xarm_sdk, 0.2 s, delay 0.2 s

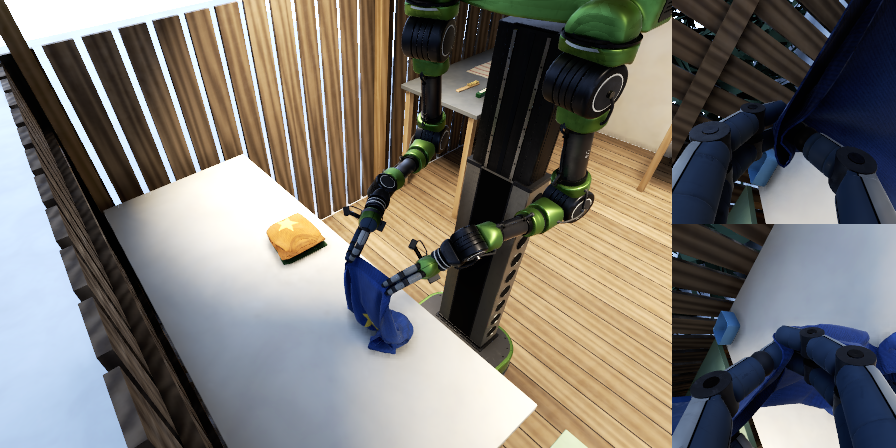R 506 -58 281, 74 20 -64, -40 -63 -66, 0, tips 0 -3 145, 12 3 146, -12 5 148. L 501 91 280, 95 -24 -21, -30 -44 -85, 0, tips 0 3 146, 12 -5 147, -12 -6 147. Base. Camera 1004 590 1134, -43 -62 -66, -79 61 -5
right.set_servo_cartesian([506.3, -58.5, 281.2, -133.9, -22.6, -54.3])
right.set_gripper_position(0)
right.move_thumb(0.0, -3.0, 145.2)
right.move_index(11.5, 2.5, 145.6)
right.move_middle(-11.5, 5.4, 147.8)
left.set_servo_cartesian([501.1, 90.7, 280.4, -103.7, -29.4, -97.6])
left.set_gripper_position(0)
left.move_thumb(0.0, 3.3, 145.6)
left.move_index(11.5, -5.4, 147.0)
left.move_middle(-11.5, -6.1, 147.2)
base.move(0.0, 0.0, 0.0)

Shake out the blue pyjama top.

right.set_servo_cartesian([506.5, -58.6, 282.7, -133.9, -22.5, -54.4])
right.move_thumb(0.0, 21.1, 129.9)
right.move_index(11.5, -14.6, 136.7)
right.move_middle(-11.5, -16.3, 136.2)
left.set_servo_cartesian([500.9, 90.9, 281.5, -103.5, -29.3, -97.7])
left.move_thumb(0.0, -22.3, 129.3)
left.move_index(11.5, 15.3, 136.0)
left.move_middle(-11.5, 15.2, 136.1)
